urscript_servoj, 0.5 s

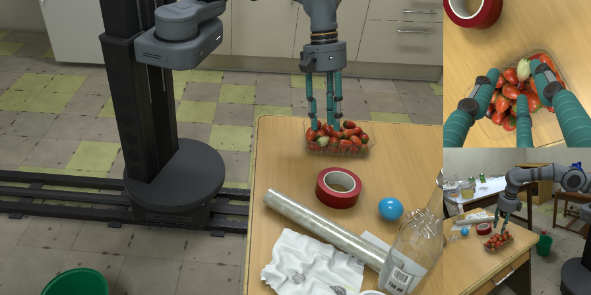R joints -70 104 64 30 -164 -76 53, 609 -219 805, 25 -27 -93, -89 -45 -10, 47. Torso joints 592. Base. Camera 694 -1076 1386, -31 71 -63, 91 40 0
servoj([-1.2257, 1.8218, 1.1212, 0.5239, -2.8638, -1.3310, 0.9244])
rq_move(161)
set_torso([0.592])
set_base([0.000, 0.000, 0.0000])

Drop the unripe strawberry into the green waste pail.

servoj([-1.2202, 1.8121, 1.1614, 0.4858, -2.8702, -1.3433, 0.9705])
set_torso([0.597])
